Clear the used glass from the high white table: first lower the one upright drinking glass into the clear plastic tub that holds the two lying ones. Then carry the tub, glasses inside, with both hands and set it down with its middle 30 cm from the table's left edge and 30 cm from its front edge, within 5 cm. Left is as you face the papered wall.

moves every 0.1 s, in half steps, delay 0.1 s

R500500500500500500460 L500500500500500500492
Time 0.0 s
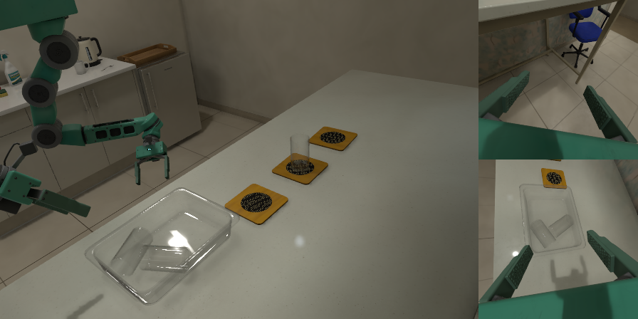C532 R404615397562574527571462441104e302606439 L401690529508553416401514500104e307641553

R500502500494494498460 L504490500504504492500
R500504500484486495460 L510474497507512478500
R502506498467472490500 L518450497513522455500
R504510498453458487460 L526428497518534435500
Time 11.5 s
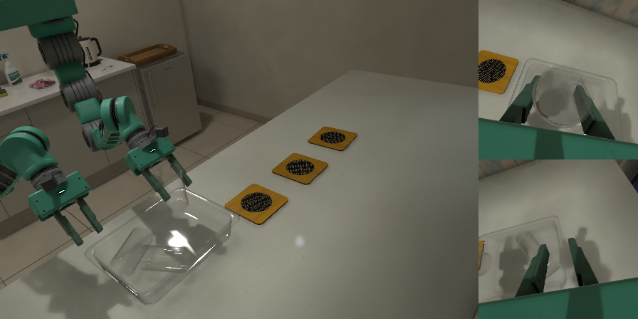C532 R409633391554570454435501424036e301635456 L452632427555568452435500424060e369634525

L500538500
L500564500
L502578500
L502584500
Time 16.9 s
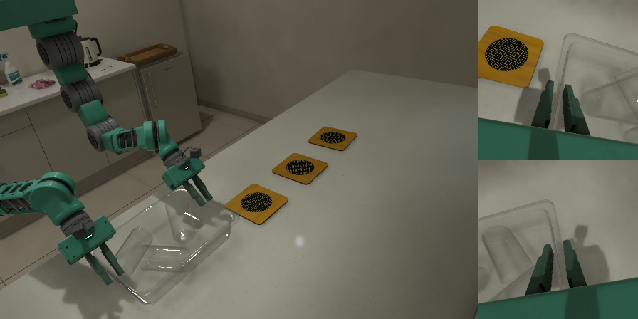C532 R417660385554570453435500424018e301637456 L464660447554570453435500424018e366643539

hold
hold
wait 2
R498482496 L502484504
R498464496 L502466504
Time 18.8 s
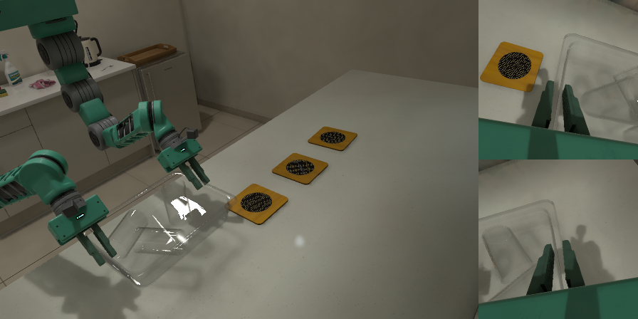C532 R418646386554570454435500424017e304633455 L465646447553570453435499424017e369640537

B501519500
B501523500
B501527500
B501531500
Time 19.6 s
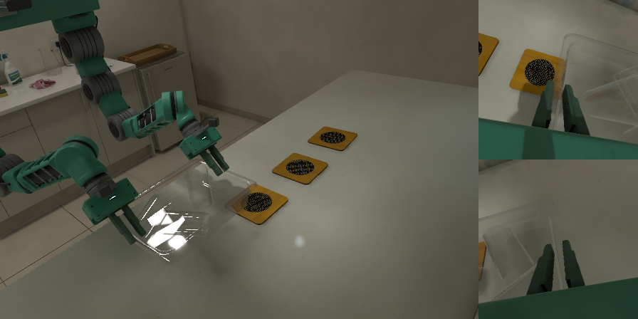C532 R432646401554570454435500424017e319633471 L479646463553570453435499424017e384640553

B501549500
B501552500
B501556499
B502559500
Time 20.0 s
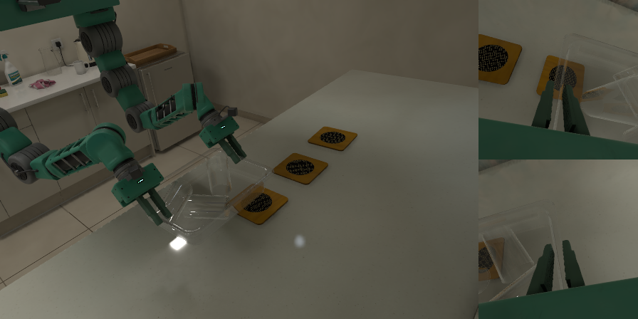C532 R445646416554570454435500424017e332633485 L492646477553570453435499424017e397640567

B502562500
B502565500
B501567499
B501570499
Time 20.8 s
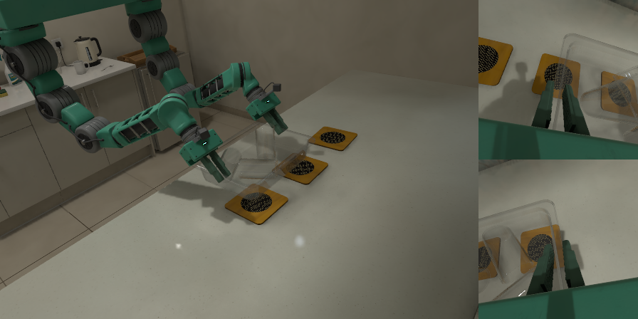C532 R481646456554570454435500424017e368633525 L529646517553570453434499425017e433640607

B502579500
B501579500
B501580500
B502581499
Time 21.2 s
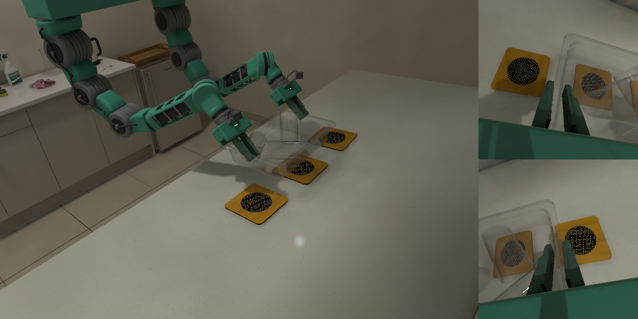C532 R503646479554570453434500425017e390633549 L550646540553570453434499425017e455640631

B502581499
B502580499
B501581500
B501580500
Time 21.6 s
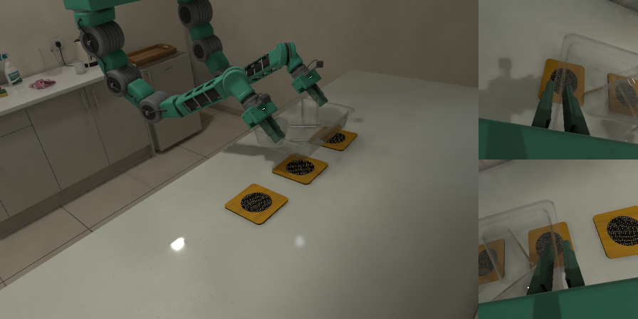C532 R525646503553570453434500425017e412633574 L572646564553570453434499425017e477640655

B502579500
B502578499
B502578499
B501577499
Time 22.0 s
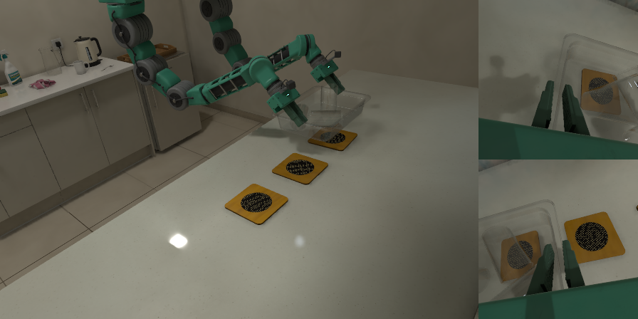C532 R547646528554570453434500425017e434633598 L594646589553570453434499425017e499640679

B501575500
B501573500
L502496502 B501572500
B501568500
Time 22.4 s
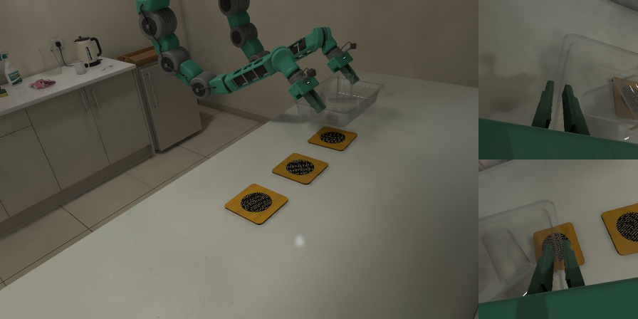C532 R567646551553570453434500425017e455633621 L615646612553570453434499425017e520640703

B501566500
B501565499
B501563499
B501560499
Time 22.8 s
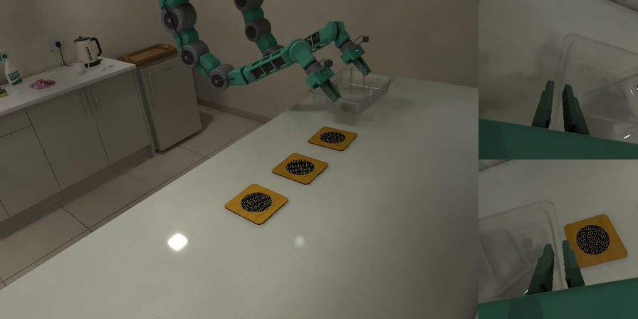C532 R586646571553570453434500425017e473633641 L633646632553570453434499425017e539640723

B501557500
B501553500
B501549500
B501546500
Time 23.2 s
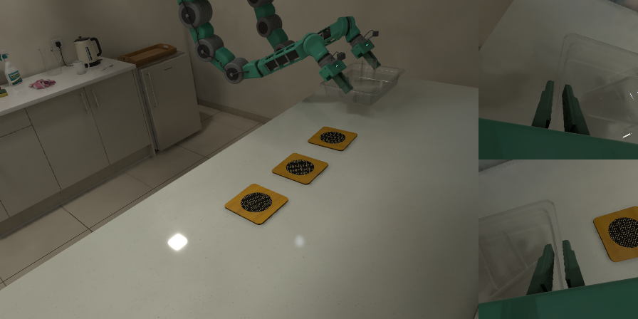C532 R601646588553570453434500425017e489633659 L649646649553570453434499425017e554640740

B501542500
B500539500
B500534500
B500531499
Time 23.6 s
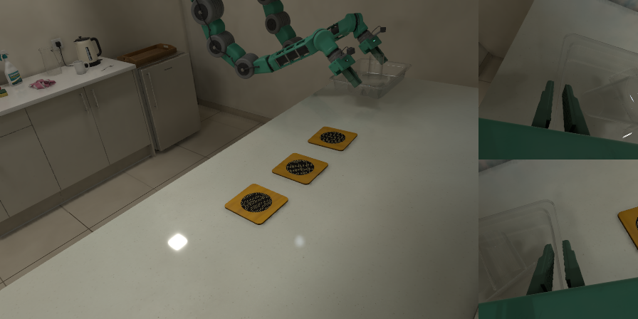C532 R614646601553570453434500425017e501633672 L661646662553570453434499425017e566640753

B501527499
B501523500
B500518500
B500514500
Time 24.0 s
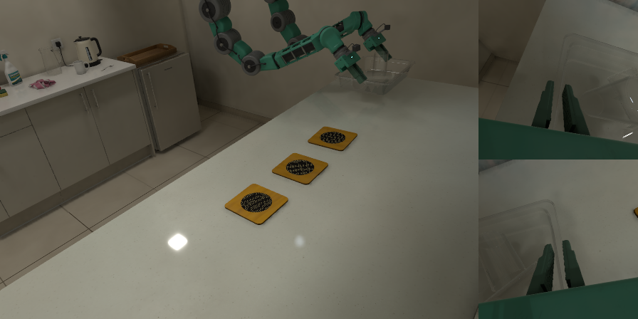C532 R622646610553570453434500425017e509633681 L669646671553570452434499425017e575640763

B500510500
B500506500
hold
hold
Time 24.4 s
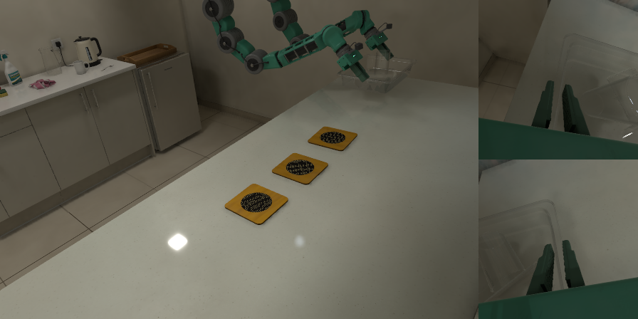C532 R624646613553570453434500425017e511633684 L672646674553570452434499425017e577640765

hold
hold
hold
R503502488500500500500 L503502488500500500500
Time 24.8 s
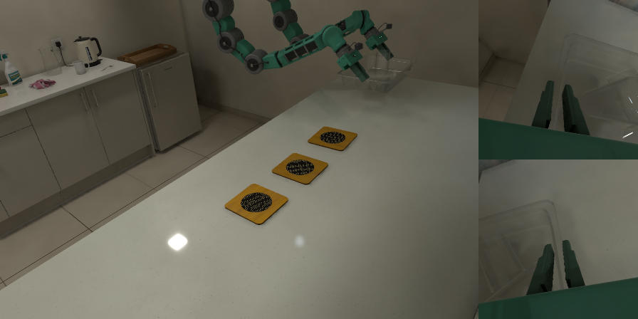C532 R624646613553570453434500425017e511633683 L671646674553570452434499425017e577640765

R507504474 L507504474
R511506455 L512506457
R515506445 L515506447
R517518441 L517518443
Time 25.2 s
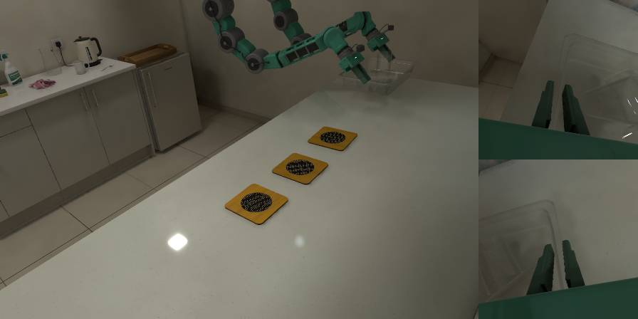C532 R625647608553571453434501425017e513632681 L672647669552571452434499425017e579638762

R515530443 L517530443
R510540459 L512540459
R507542476 L507542478
R501536490 L502536492
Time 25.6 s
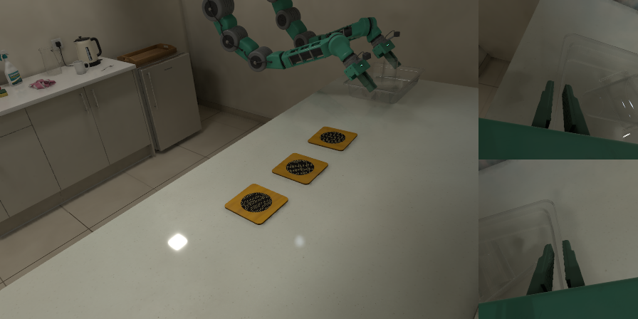C532 R628653598553571454434501425017e516629676 L676653659552571452434499425017e582634757

R500528496 L500530496
R500520498 L502520498
R502518500498500500519 L502518500500500500519
hold
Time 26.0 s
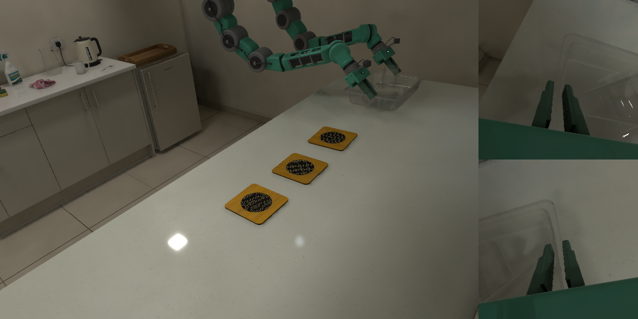C532 R628659596553570453434501425017e515629676 L676659657552570452434498425017e581635757

hold
R498502500500500502500
hold
hold
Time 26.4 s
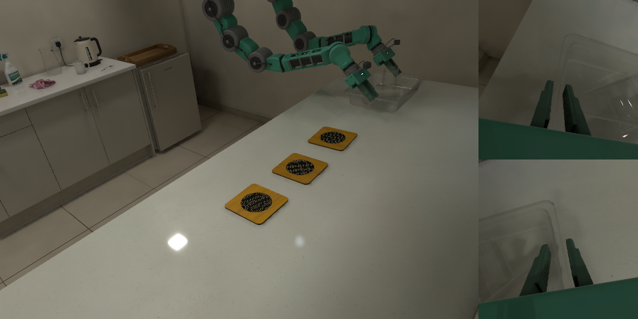C532 R628660597554570453434500425033e515629676 L676660657552570452434498425022e581635757

R500500500
hold
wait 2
R494484504 L494486504502500498500
R487466511 L487466511
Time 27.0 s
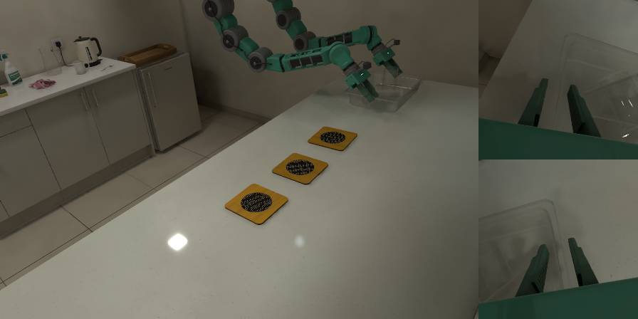C532 R628660596553571453434500425036e515629676 L676660657552570452434498425036e581635757

R477438519 L475440517
R470424528 L467422526
R458410538 L456412537502500502500
R447412547502500504500 L449410547
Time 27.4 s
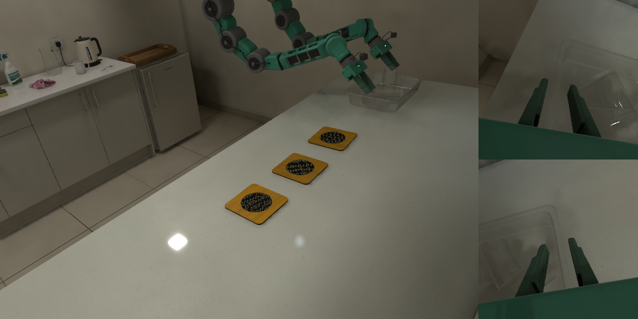C532 R624650600553570453434500425036e513631678 L672650661553570453434500425036e579636758

R439418556504500506500 L439418554504500504500
R437428556504500506500 L437428556504500506500
R445446547504500506500 L445446547504500506500
R460462536504500504500 L460462536504500506500
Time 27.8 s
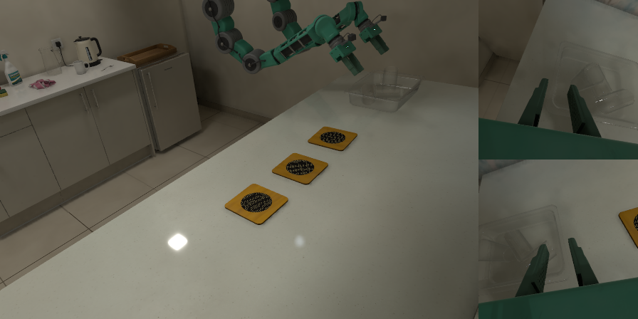C532 R613634610552572454434500425036e508632682 L660634671552572454434500425036e575638762

R479480519 L479480519
hold
hold
hold
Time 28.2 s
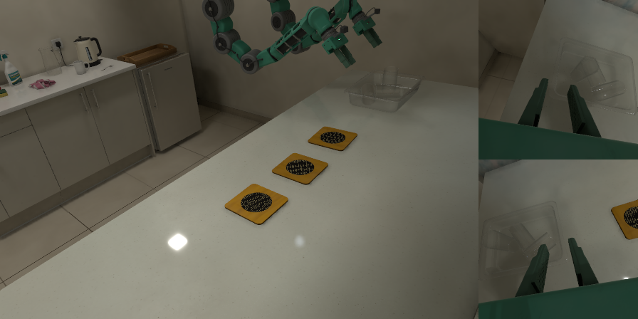C532 R607628615551574455434500425036e506633684 L655628676550574455434499425036e574638763

L500500500
hold
hold
hold
